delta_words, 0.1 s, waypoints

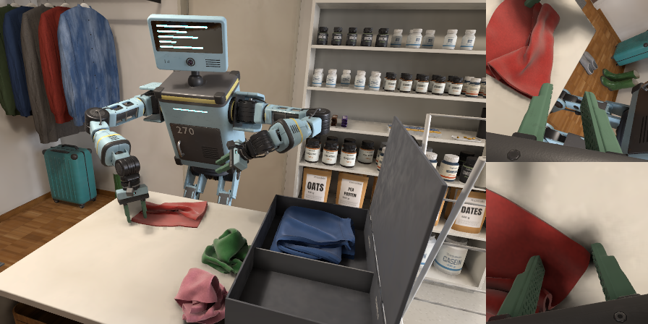R -395 652 1098, 12 99 -10, -86 6 -50, 51. L -76 445 1146, -74 59 32, -5 -53 85, 31. Base. Camera 1467, 1 35 94, 100 -4 0

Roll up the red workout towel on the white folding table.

R left 2 down 2 near 2 tipaway 0 close 20 L right 0 tipaway 0 B500500500
